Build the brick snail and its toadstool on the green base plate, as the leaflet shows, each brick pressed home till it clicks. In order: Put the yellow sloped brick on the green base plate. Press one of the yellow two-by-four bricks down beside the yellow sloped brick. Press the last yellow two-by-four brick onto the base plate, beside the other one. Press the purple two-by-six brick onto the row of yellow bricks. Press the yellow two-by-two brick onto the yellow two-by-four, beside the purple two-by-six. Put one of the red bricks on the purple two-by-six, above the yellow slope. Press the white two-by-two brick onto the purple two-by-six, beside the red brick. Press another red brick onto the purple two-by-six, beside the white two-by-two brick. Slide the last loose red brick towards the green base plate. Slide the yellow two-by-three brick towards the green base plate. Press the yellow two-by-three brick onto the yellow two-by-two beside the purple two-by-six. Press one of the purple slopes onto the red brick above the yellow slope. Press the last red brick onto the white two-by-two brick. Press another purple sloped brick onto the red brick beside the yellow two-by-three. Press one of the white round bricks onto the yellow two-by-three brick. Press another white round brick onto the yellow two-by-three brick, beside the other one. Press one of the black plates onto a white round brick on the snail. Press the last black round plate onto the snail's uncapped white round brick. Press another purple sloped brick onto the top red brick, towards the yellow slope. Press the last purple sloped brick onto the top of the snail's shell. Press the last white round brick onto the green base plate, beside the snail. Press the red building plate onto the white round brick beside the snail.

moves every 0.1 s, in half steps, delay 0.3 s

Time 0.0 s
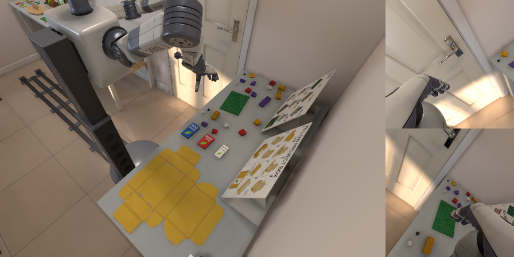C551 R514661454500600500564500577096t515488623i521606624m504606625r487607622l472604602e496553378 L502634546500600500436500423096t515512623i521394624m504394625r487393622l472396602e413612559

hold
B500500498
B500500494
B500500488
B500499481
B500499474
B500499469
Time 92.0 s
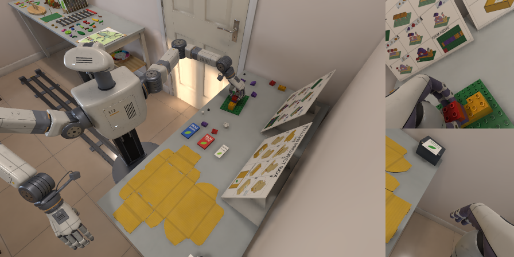C551 R398695295500600500566500425096t515488623i521606624m504606625r487607622l472604602e321607351 L565712484498600497411500546026t514475624i524435625m506434624r490457556l478458551e479666547

L500480500t500505500i500492500m500492501r500502504l500501504
L500466500t501503500i500494500m500495501r500501503l500501503
L500460500r500502507l501502506
L501470498r500500504l501501503
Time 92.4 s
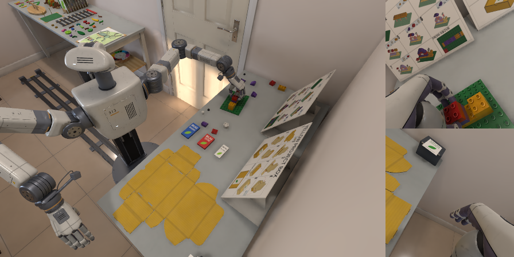C551 R399695295500600500566500425096t515488623i521606624m504606625r487607622l472604602e321607351 L565711484498600497411500546034t514479624i524431625m506430624r490457556l478458551e479666547

Lr500500504l500500503
Lr500500502l500500502
Lt500499500r500500502
Lr500500502
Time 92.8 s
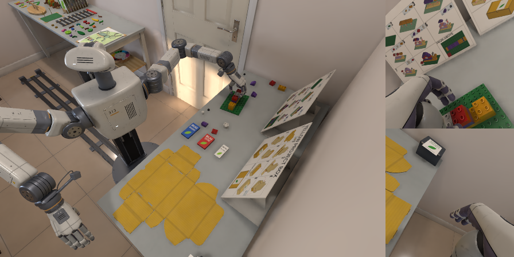C551 R399695295500600500566500425096t515488623i521606624m504606625r487607622l472604602e321607351 L565705484499600497411500546041t515482624i524426625m506426625r490459562l478460557e479666547

Lt504497501i500496500m500499500
Lt528485499i501480500m501487503r500501507l501500502
Lt548464487i502459493m500462501r499494532l500501513
Lt548445469i503444478m499440490r495455553l493480540
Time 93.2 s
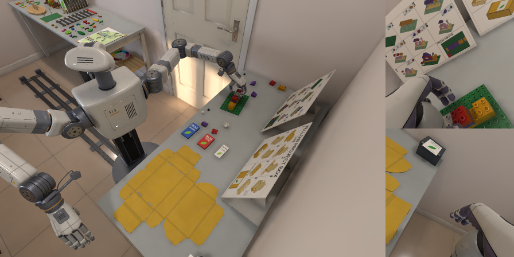C551 R399695295500600500566500425096t515488623i521606624m504606625r487607622l472604602e321607351 L565705484498600497411500546040t516480624i524425625m506426625r490459565l478461559e479666547

Lt521437457i502454474m498442479r493403529l482438538
Lt494448462i500476482m498466482r494409502l478419510
Lt486471478i500492492m499487490l486439487
Lt492491494i499502502m500498498r500487491l496479489
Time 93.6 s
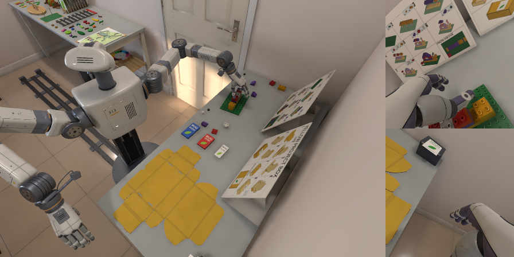C551 R399695295500600500566500425096t515488623i521606624m504606625r487607622l472604602e321607351 L565705484498600497411500546045t573427597i527367608m505366618r485414621l472440600e479666547

Lt497507506i494521517m499522513r501506505l501496496
Lt493521513i490554528m499569514r502546517l503516510
Lt481535512i493579520m501595481r505587496l511557509
Lt470543501i497569507m503574454r506584459l517576481
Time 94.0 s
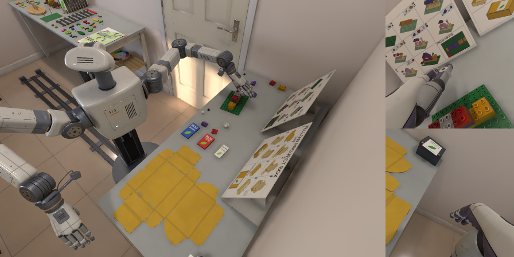C551 R399695295500600500566500425096t515488623i521606624m504606625r487607622l472604602e321607351 L565705484498600497411500546023t560400578i525366606m504358613r483363605l458382590e479666547

Lt472537495i500537498m502533455r506548451l514558460
Lt482521493l510521462
Lt491510495m500501493
Lt497502498i500502499r500500494l501500495
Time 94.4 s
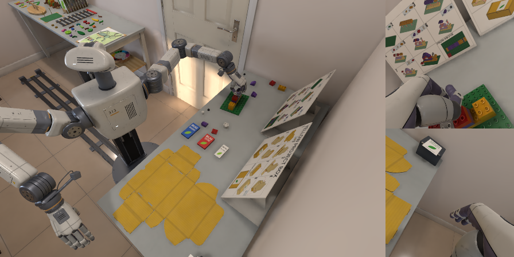C551 R399695295500600500566500425096t515488623i521606624m504606625r487607622l472604602e321607351 L565705484498600497411500546000t531445586i517446626m506455582r490459579l475459577e479666547

L510496507499496498500t498502499i500503499
L526486520497488495500t498502499i500504499
L550486537496476491500i501504499
L573494551496464484500i500502499e512504495
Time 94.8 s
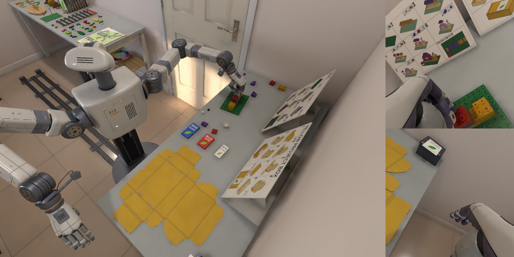C551 R399695295500600500566500425096t515488623i521606624m504606625r487607622l472604602e321607351 L566704485499600497411501545000t523454582i517449625m506456575r490460567l478461560e479666547

L592502565495456480500e519508493
L597508569496454478500e524508490
L600512572498452479500i500501500
L603516570502450478500i500502500
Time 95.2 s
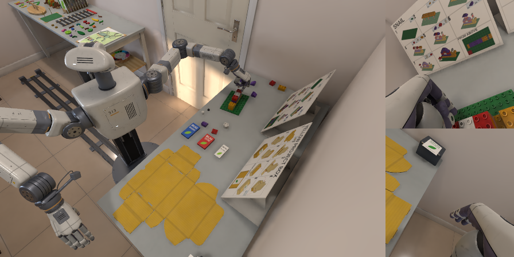C551 R399695295500600500566500425096t515488623i521606624m504606625r487607622l472604602e321607351 L579703494509599495403510524000t521456581i517453624m506456575r490460567l478462560e481666546

L603516570504450478500i500501500
L602516568505450476500i500499500
L603518570506450477500
L602520568508450477500
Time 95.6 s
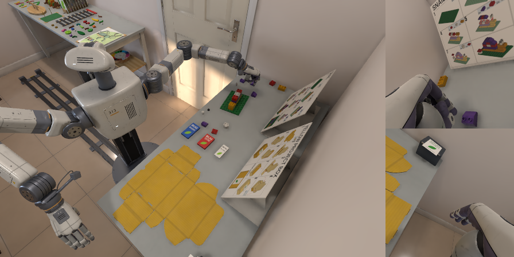C551 R399695295500600500566500425096t515488623i521606624m504606625r487607622l472604602e321607351 L603706511526597501404526487000t521456581i517453624m506456575r490460567l478462560e489666542

L598522565510452480500i500498501
L595524560511454482500i500498501
L584522555511460484500
L572524547512466487500
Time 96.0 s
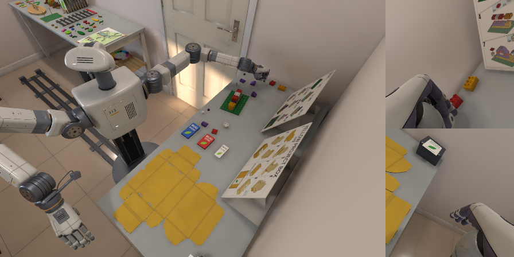C551 R399695295500600500566500425096t515488623i521606624m504606625r487607622l472604602e321607351 L621709523535592515416538462000t521456580i518454624m506456575r490460567l478462560e503667532

L554522536510474488500
L534526520506482493500
L518520511503490497500
L507512504502496499500
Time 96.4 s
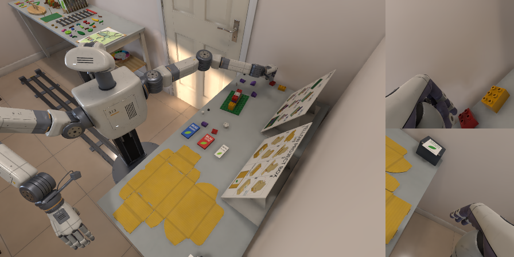C551 R399695295500600500566500425096t515488623i521606624m504606625r487607622l472604602e321607351 L637714534538587530432549445000t521456580i518453624m506456575r490460567l478462560e518670515

hold
hold
hold
L505508505
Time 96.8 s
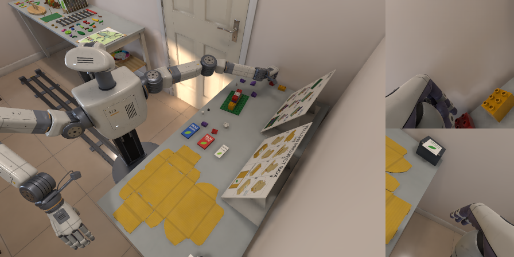C551 R399695295500600500566500425096t515488623i521606624m504606625r487607622l472604602e321607351 L638716535538587532434550444000t521456580i518453624m506456575r490460567l478462560e521672509

L510514509
L509518507
L504514501
L500510500
L496508499
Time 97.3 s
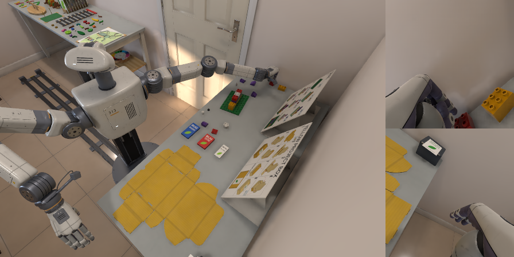C551 R399695295500600500566500425096t515488623i521606624m504606625r487607622l472604602e321607351 L639718536538587532434550444000t521456580i518453624m506456575r490460567l478462560e523673506

L491506495
L485502494
L476500489i499500500
L467502485
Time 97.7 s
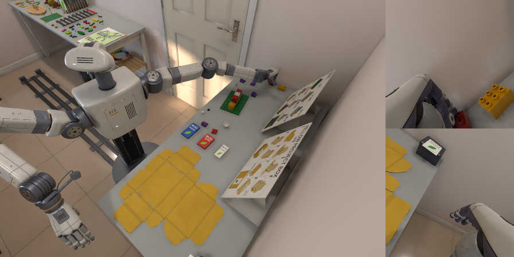C551 R399695295500600500566500425096t515488623i521606624m504606625r487607622l472604602e321607351 L639720536538587532434550444000t521456580i518452625m506456575r490460567l478462560e522674507

L460502480i500501500
L454500479
L451500476
L449500475
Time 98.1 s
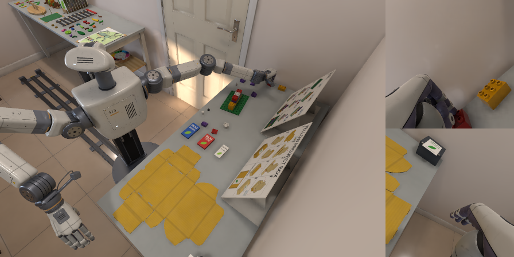C551 R399695295500600500566500425096t515488623i521606624m504606625r487607622l472604602e321607351 L634720533538587532434550444000t521456580i517451625m506456575r490460567l478462560e517671515

L451500476i500501500
L452500478
L458502480e477498529
Re498504499 L462502481e477502523
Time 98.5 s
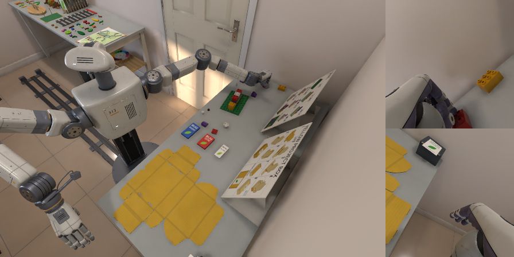C551 R399695295500600500566500425096t515488623i521606624m504606625r487607622l472604602e321607351 L622720528538586533434550444000t521456580i517452625m506456575r490460567l478462560e511668524

L471502486
L480500490
Li500499500
hold
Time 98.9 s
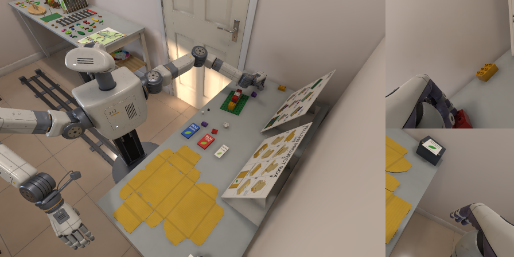C551 R399695295500600500566500425096t515488623i521606624m504606625r487607622l472604602e320607351 L615720524538587532434550444000t521456580i517453624m506456575r490460567l478462560e506668529

L500502500i499498501
hold
hold
Li499497501
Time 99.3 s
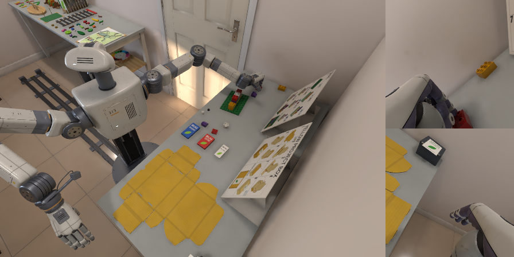C551 R399695295500600500566500425096t515488623i521606624m504606625r487607622l472604602e320607351 L613720524538587532434550444000t521456580i518454624m506456575r490460567l478462560e506668529

hold
L502502501
hold
hold
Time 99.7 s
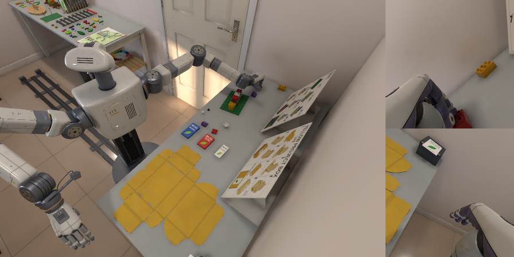C551 R399695295500600500566500425096t515488623i521606624m504606625r487607622l472604602e320607351 L613720523538587532434550444000t521456580i517451625m506456575r490460567l478462560e506668529

Li500501500
hold
hold
Li500501500
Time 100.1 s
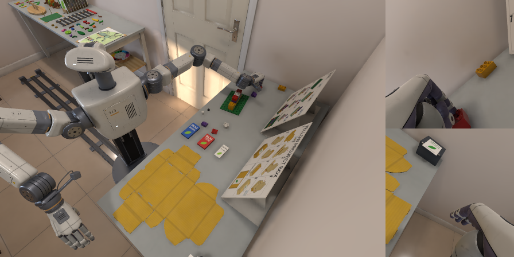C551 R399695295500600500566500425096t515488623i521606624m504606625r487607622l472604602e320607351 L613720524538587532434550444000t521456580i517450625m506456575r490460567l478462560e506668529

L500498500i500502499
L500494500
L500490500
L500484500
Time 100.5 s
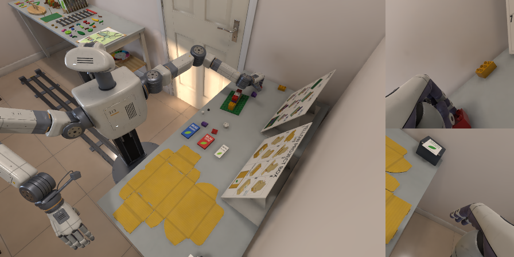C551 R399695295500600500566500425096t515488623i521606624m504606625r487607622l472604602e320607351 L613720524538587532434550444000t521456580i517452624m506456575r490460567l478462560e506668529

L508476500500504500500
L525468499500508500500
L552468498500514500500i500498501
L580476495500524500500
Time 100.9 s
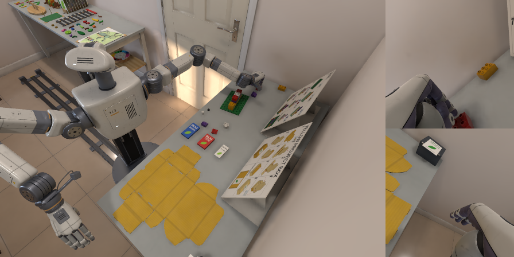C551 R399695295500600500566500425096t515488623i521606624m504606625r487607622l472604602e320607351 L614717523538587532433550445000t521457580i518455623m506456575r490460567l478462560e505668530

L600486492500530500500
L604494494501530498500i499498501
L595500493501528498500
L581508493501524498500
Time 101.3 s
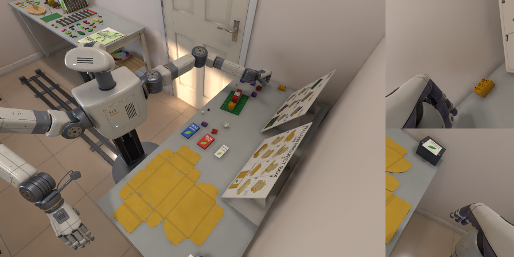C551 R399695295500600500566500425096t515488623i521606624m504606625r487607622l472604602e320607351 L628712523542587526426549455000t521456580i518453624m506456575r490460567l478462560e511668524

L561514496501520498500
L538522498501512498500
L518520501
L506512500
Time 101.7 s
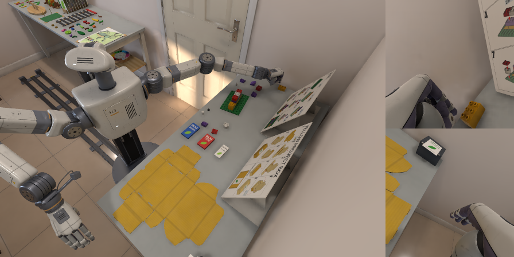C551 R399695295500600500566500425096t515488623i521606624m504606625r487607622l472604602e320607351 L645714521546587518419549468000t521456580i517453624m506456575r490460567l478462560e521671510

L502502501
hold
hold
hold
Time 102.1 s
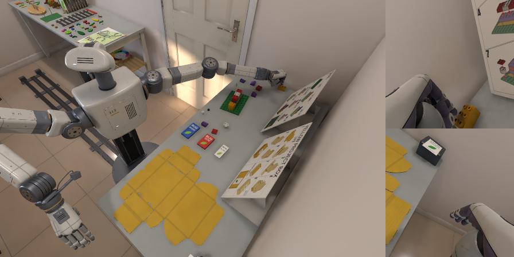C551 R399695295500600500566500425096t515488623i521606624m504606625r487607622l472604602e320607351 L647716521547587518419550470000t521456580i517453624m506456575r490460567l478462560e523673505

hold
L501510498
L501520498500502500500
L501522498
L500516500
L500510500
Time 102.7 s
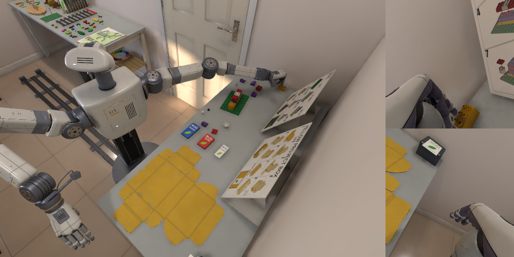C551 R399695295500600500566500425096t515488623i521606624m504606625r487607622l472604602e320607351 L647718521547587517419550470000t521456580i517453624m506456575r490460567l478462560e523674504

L498508499
L495504496
L490504493
L480502488
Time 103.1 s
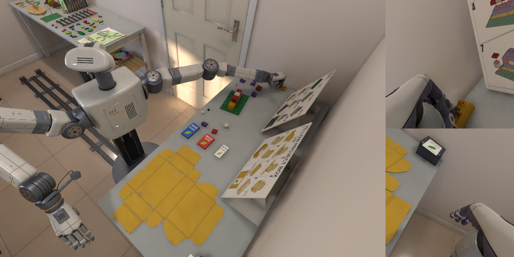C551 R399695295500600500566500425096t515488623i521606624m504606625r487607622l472604602e320607351 L647720521547586517419550471000t521456580i517453624m506456575r490460567l478462560e524675504

L473502484
L468502481
L463502477
L458502474
